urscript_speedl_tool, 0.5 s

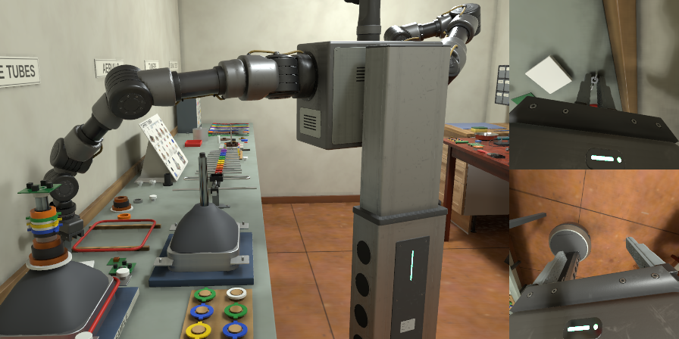R 516 204 1732, 0 100 0, 88 -1 47, 110. L -517 498 1119, -11 99 6, -86 -13 49, 13. Base. Camera 516, 0 23 97, 100 2 0

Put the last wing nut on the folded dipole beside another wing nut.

speedl(in_tool([0.000, 0.000, 0.000, 0.00, 0.00, 0.00]), a=5) # right
rq_move(0) # right
speedl(in_tool([-0.041, 0.017, -0.178, 0.01, 0.00, -0.08]), a=5) # left
rq_move(255) # left
set_base([0.000, 0.000, 0.000])
